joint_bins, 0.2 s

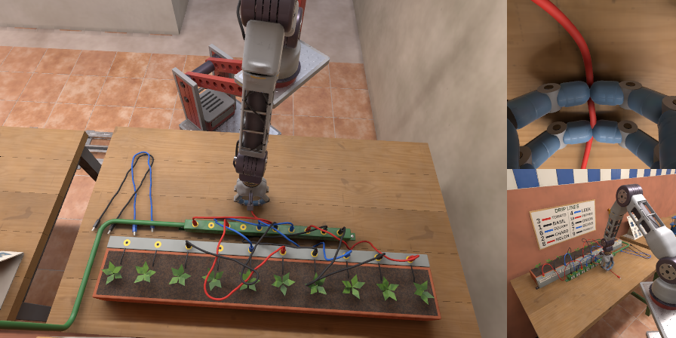R joints 57 44 115 0 21 80, 529 -416 0, 0 0 -100, -74 -67 0, 0, tips 19 -8 130, 18 7 130, -18 7 130, -18 -7 130. Torso joints 450. Base. Camera 810 -717 939, -33 36 -87, 72 69 1

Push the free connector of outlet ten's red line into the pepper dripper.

128 129 126 127 129 129 0 128 128 128 128 128 128 128 128 128 128 128 128 128 128 128 128
